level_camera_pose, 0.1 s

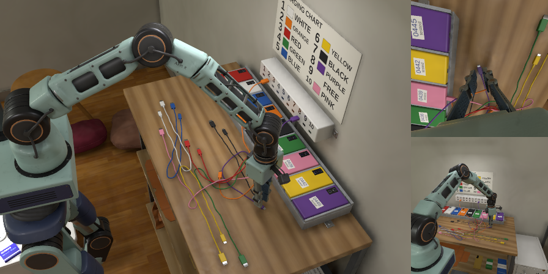R 159 1046 776, 3 100 -2, -67 0 -74, 19. Base. Camera 1087, -1 71 70, 100 1 0
R540761444503600498433500426019 B500500500

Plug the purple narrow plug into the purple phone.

R539766445
